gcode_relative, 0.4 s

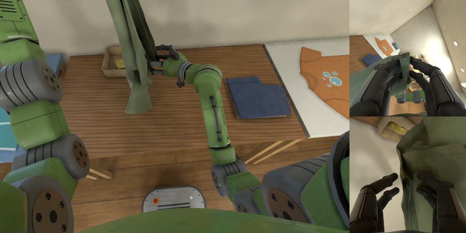R 608 29 340, 72 65 -24, -67 74 0, 39, tips 18 -28 147, 18 27 147, -18 28 147, -18 -28 147. L 615 115 631, 0 -100 -7, -55 -6 84, 0, tips 18 7 148, 18 -7 147, -18 -7 148, -18 9 148. Base. Head -5 62. Camera 99 -5 806, 47 -4 -88, -9 -100 0

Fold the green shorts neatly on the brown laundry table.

T1 G91 G1 X5.0 Y2.4 Z1.7 A0.0 B0.0 C0.0 S33.3
T1 M100 (thumb) 0.0 4.3 -0.1
T1 M100 (index) 0.0 -4.9 -0.1
T1 M100 (middle) 0.0 -4.0 0.2
T1 M100 (ring) 0.0 3.7 -0.1
